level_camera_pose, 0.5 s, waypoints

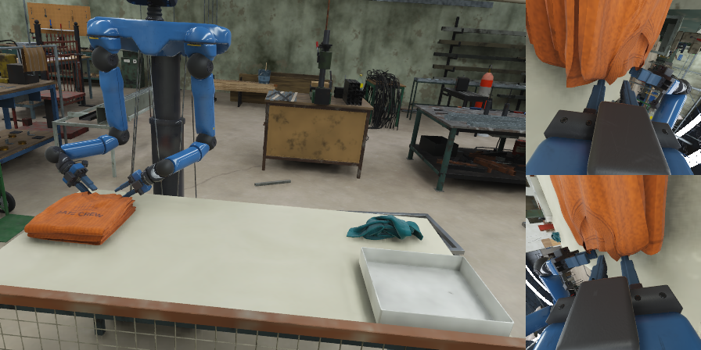R -694 685 1537, 75 60 -28, -61 79 4, 28. L -565 686 1536, -84 54 -8, -54 -84 4, 30. Base. Camera 736, 2 35 94, 100 -6 0
R327671634575560472439579504028 L359672634416554492446416504030 B500500500

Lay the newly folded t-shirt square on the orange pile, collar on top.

R328671634576560475438579504028 L358672634416553492446416504030
